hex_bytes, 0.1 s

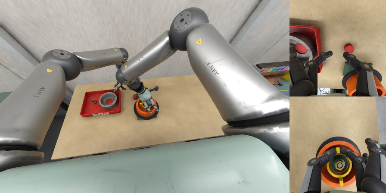R 51 584 348, 47 88 2, 13 -5 -99, 2, tips 0 -10 143, 23 77 145, 0 10 146, -23 78 145. L -140 626 498, 0 100 0, 99 0 13, 28, tips 0 24 145, 23 -102 129, 0 -22 147, -23 -101 131. Base. Head -7 56. Camera 739, 0 83 55, 100 0 0

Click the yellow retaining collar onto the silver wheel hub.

7DD801845800800800FFF800800800800800800800800800800800800800800800800800800C7A800800800800800800800800800800800800800800800800800
